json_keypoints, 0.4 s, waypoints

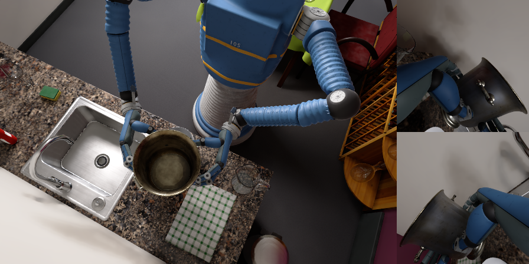R 830 -74 1183, 19 97 -12, 98 -20 -2, 128, tips 24 3 198, 36 157 198, 6 156 199, -22 146 193. L 789 77 1171, 67 -74 -2, -74 -67 7, 127, tips 24 -2 198, 36 -156 199, 6 -155 199, -22 -145 194. Camera 1021 230 2220, -33 -16 -93, -45 89 1
{"right": {"points": [807.1, -190.6, 1197.7, 757.7, -59.3, 1184.5, 902.6, -88.3, 1181.2], "thumb": [23.8, 2.6, 197.9], "index": [35.7, 157.0, 198.2], "middle": [5.6, 155.7, 198.7], "ring": [-22.3, 146.2, 193.4]}, "left": {"points": [708.1, 165.5, 1173.0, 734.2, 27.3, 1176.5, 842.9, 125.9, 1165.7], "thumb": [23.8, -2.4, 198.0], "index": [35.5, -156.3, 198.6], "middle": [5.7, -154.6, 199.1], "ring": [-22.0, -144.8, 193.7]}}

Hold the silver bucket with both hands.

{"right": {"points": [763.0, -160.8, 1244.7, 706.9, -40.2, 1211.6, 838.7, -52.4, 1208.5], "thumb": [26.2, 6.4, 198.2], "index": [37.2, 145.9, 200.5], "middle": [6.9, 146.9, 199.3], "ring": [-21.9, 144.0, 193.7]}, "left": {"points": [648.8, 153.2, 1167.3, 683.4, 23.3, 1194.7, 779.4, 111.2, 1167.4], "thumb": [26.3, -7.0, 199.0], "index": [36.9, -145.9, 200.4], "middle": [7.0, -147.1, 200.2], "ring": [-22.0, -144.5, 193.7]}}
